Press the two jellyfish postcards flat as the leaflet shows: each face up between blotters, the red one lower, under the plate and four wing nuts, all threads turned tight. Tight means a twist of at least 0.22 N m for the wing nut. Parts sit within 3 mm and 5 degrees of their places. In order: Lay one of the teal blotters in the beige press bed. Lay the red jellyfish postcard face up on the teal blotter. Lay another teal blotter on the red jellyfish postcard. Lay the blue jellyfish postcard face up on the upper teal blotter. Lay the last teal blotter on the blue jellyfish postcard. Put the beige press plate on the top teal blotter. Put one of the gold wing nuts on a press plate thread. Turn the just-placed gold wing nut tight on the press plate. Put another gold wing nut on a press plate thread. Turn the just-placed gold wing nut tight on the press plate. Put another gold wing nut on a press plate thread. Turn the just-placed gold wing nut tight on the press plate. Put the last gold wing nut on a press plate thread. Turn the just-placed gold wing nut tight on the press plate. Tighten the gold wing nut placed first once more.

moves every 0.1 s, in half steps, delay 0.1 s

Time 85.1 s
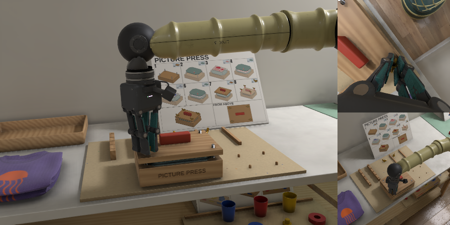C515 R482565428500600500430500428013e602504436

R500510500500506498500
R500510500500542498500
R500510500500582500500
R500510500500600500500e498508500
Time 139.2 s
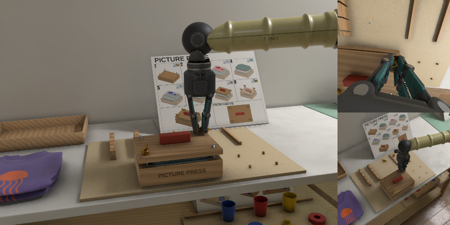C515 R517565464499600500599501490013e635504437

R500500498500598500500
R500500498500580500500e500504502
R500500498500540500500
hold
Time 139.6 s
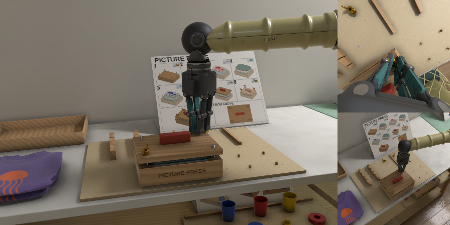C515 R517565464500600500573500432013e635504437

hold
R498498498500496500532
R498498498500486500500
R500500500500452500500
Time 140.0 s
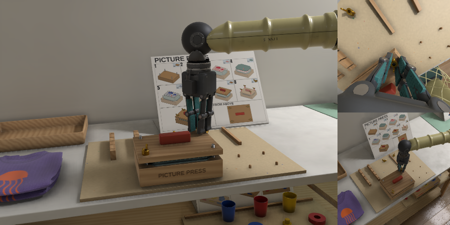C515 R517565464499600500574501433029e635505437

R500500500500418500500
R500500500500404500500
R500500500500400500500
R500498500500402500500e500508502
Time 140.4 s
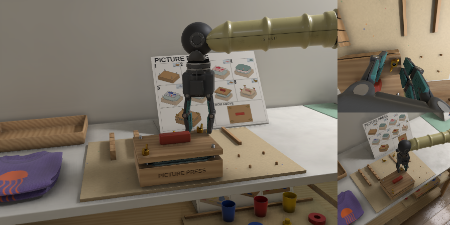C515 R517565464500600500599500488045e634504437

R500498500500402500500
R500500500500402500500
R500500500500402500500e500502502
R500500498500400500500
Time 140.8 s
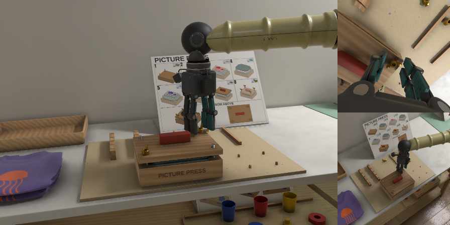C515 R517565464500600500580500560045e634504437

R500500500500402500500
R500500500500404500500e500502502
R500500498498402500500
R500500500498402500500
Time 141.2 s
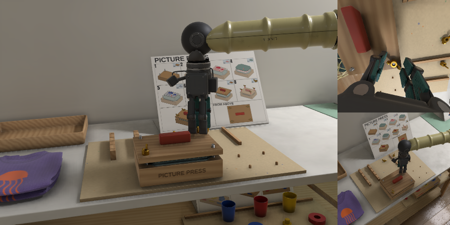C515 R517565464500600500517500599045e634504437

R500498500500414500466e500502502
R500500498500444500500
R500500500500478500500
R498500500500500500500
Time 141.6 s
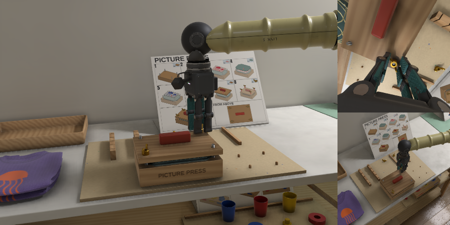C515 R517565464500600500465500594016e634505437

R498500498500522500500
R498500498500558500500
R498500498500588500500e500500502
R498500498500598500500
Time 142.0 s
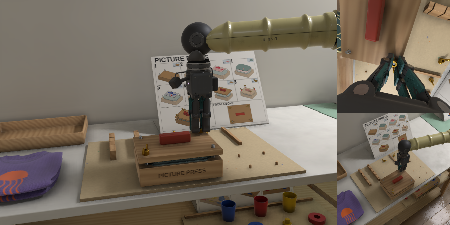C515 R517565464500600500494500600013e634504437

R498500498500600500500e500502502
R498500498502602500500
R498500498502602500500e500502502
R498500498500602500500
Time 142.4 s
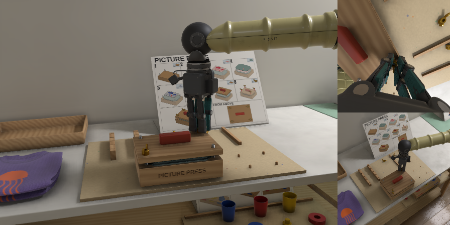C515 R517565464500600500564500577013e634504437

R498500498500602500500e498502500
R498500498500602500500
R498500498500602500500e500502502
R498500498500602500500
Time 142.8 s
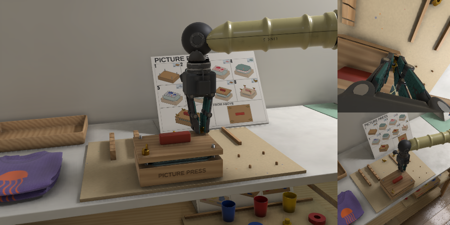C515 R517565464500600500599500510013e634504437

R498500498500602500500e498502500
R498500498500600500500
R498500498500582500500
R498500498500542500500
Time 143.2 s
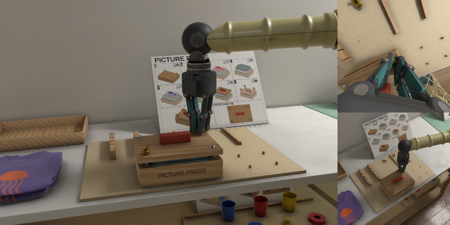C515 R517565464500600500580500440013e635504437

R498500498500512500500
hold
hold
R498500498500496500532
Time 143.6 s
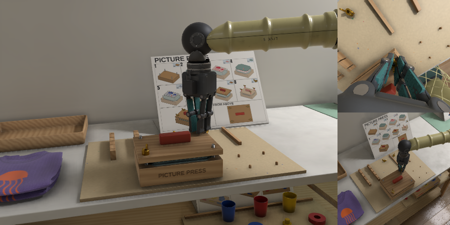C515 R517565464500600500573500431013e635504437

R498500498500486500500
R498498500500454500500e498506502
R500498500500420500500
R502500500500404500500
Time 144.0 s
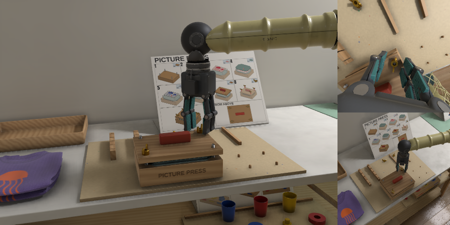C515 R517565464500600500588500452045e634504437

R500500500500402500500e500504502
R500500500500400500500
R500500498500400500500
R500498498500402502500e500500502
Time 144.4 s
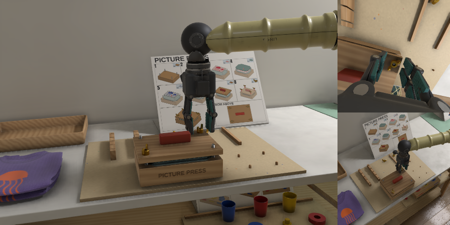C515 R517565464500600500597500526045e634505437

R500500498498402500500
R500500500498400500500
R498500500500402500500e500502502
R500500500500402500500
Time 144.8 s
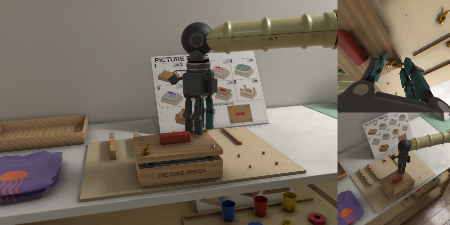C515 R517565464500600500552500585045e634504437

R500500500500402500500
R500500500500402502500e502502502
R500500500500412502460
R500500500500444500460
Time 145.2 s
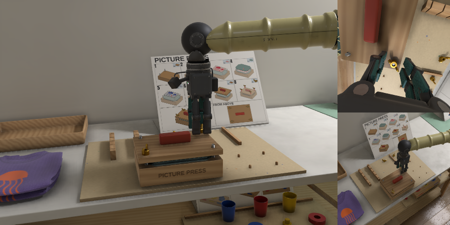C515 R517565464499600500480500598045e634504437

R500498500500478500460
R500500498500500500467
R500500498500522500500
R498498498500556500500e498504500
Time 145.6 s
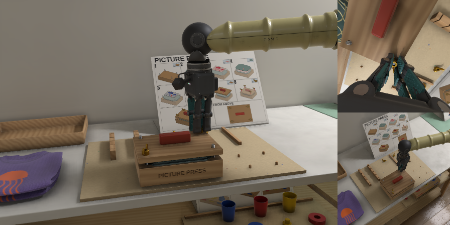C515 R517565464499600500467500595012e635504437

R498498498500586500500
R498498498500598500500
R500498498500598500500
R500498498500598500500
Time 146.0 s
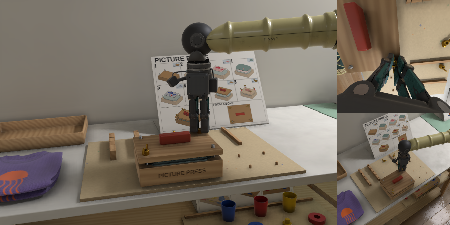C515 R517565464499600500530500595012e635504437

R500498498500598500500
R498500498500598500500
R498500498500598500500
R498500498500598500500e498520502
